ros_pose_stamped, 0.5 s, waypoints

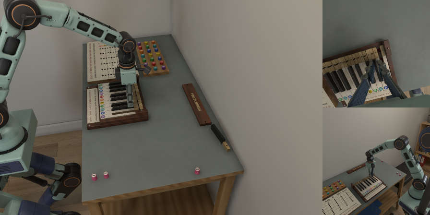R 509 135 78, -2 -1 -100, -3 -100 1, 15. Base. Camera 458 -790 839, 15 74 -66, 98 -21 -1
pose: {position: {x: 0.5085, y: 0.1353, z: 0.0777}, orientation: {x: 1.000, y: -0.013, z: -0.012, w: 0.004}}
gripper: {position: 0.0146}
base: {forward: 0.0000, left: 0.0000, turn_left: 0.000}

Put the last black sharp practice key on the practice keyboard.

pose: {position: {x: 0.6333, y: 0.0435, z: 0.0996}, orientation: {x: 0.955, y: -0.284, z: 0.083, w: -0.002}}
base: {forward: 0.0000, left: 0.0001, turn_left: 0.000}
